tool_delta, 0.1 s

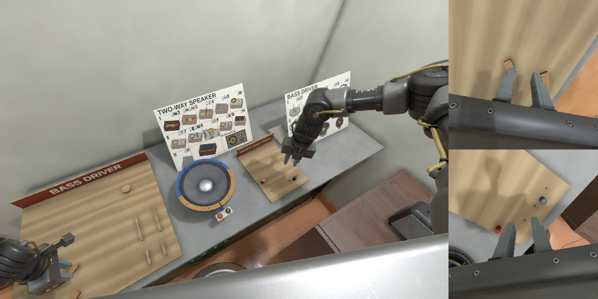R 272 632 426, 0 100 0, 97 0 -26, 26. L -485 684 54, 0 100 0, 58 0 -82, 26. Base. Camera 763, 0 79 61, 100 0 0

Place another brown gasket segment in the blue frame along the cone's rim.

R500500500 L446492516500500509500 B500500500
